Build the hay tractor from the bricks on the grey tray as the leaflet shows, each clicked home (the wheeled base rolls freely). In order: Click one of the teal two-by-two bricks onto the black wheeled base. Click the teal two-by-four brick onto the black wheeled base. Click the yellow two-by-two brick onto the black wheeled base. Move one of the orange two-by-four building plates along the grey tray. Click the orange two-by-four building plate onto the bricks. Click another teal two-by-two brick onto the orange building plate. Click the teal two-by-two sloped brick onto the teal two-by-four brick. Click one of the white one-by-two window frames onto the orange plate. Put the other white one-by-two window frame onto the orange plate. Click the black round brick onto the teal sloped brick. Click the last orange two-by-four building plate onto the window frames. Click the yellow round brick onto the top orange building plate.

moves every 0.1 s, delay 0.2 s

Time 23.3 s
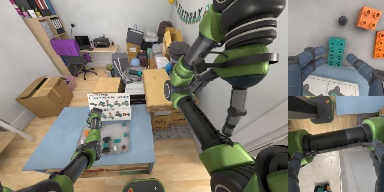C545 R547548294500600500492500600126t500425646i512574647m488574647e541573338 L387719366500600500402500479039t500529645i512472647m488472647e429641289

Lt500498500i500502500m500502500
Lt500496499i500503499m500503499
Lt500486496i500511497m500511497
Lt500477491i500518494m500518494
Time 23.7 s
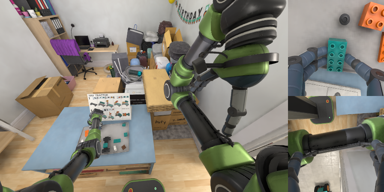C545 R547548294500600500492500600126t500425646i512574647m488574647e541573338 L387722366500600500402500479029t500523645i512477646m488477646e429640291

Lt500475489i500520493m500520493
Li500520493m500520493
L501494498
L503484497
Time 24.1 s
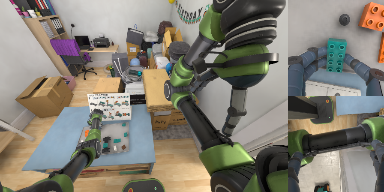C545 R547548294500600500492500600126t500425646i512574647m488574647e541573338 L387722366500600500402500479025t500521644i512478646m488478646e429640291

L511474489
L524468476500501500500
L536467465
L544470457500502500500
